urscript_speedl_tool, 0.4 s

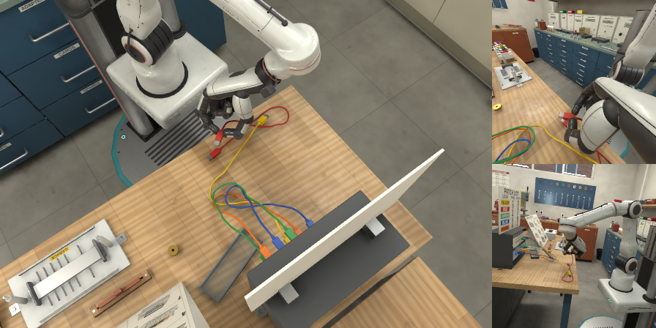R -99 868 467, -20 86 -46, -91 1 42, 1, tips 26 50 154, 27 80 158, 9 64 89, -14 61 80, -31 59 72. Base. Camera 955, -4 91 41, 100 4 0

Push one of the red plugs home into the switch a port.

speedl(in_tool([0.000, 0.001, -0.003, 0.01, -0.01, -0.02]), a=5)
rq_move(255)
set_thumb([-0.002, -0.021, 0.011])
set_index([-0.004, 0.019, 0.012])
set_middle([0.000, 0.002, -0.001])
set_ring([-0.002, 0.002, -0.004])
set_little([-0.001, 0.001, -0.002])
set_base([0.000, 0.000, 0.000])
